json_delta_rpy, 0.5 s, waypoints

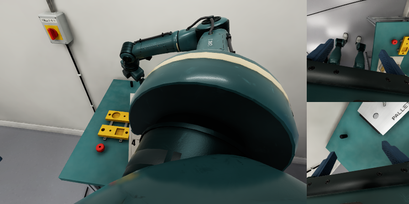R 388 -622 127, 17 -38 -91, -88 35 -31, 110. L 416 -20 287, 0 0 -100, 0 -100 0, 110. Base. Head -68 44. Camera 60 -76 582, 27 -66 -70, -93 -38 0

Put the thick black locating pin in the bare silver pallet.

{"right": {"position": {"x": 30.3, "y": -11.8, "z": -27.5}, "rotation": {"roll": -10.5, "pitch": 13.2, "yaw": 21.0}}, "left": {"position": {"x": -0.1, "y": 0.0, "z": 0.0}}, "base": {"forward": 0.0, "left": 0.2, "turn_left": 0.0}}
